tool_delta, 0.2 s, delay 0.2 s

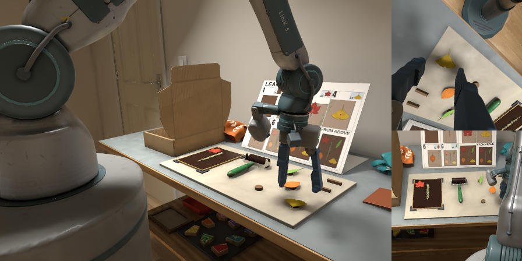R 204 307 655, -9 99 5, -85 -10 51, 64. Base. Camera 1176, -1 25 97, 100 6 0

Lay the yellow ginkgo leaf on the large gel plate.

R507500532500499501500 B500500500
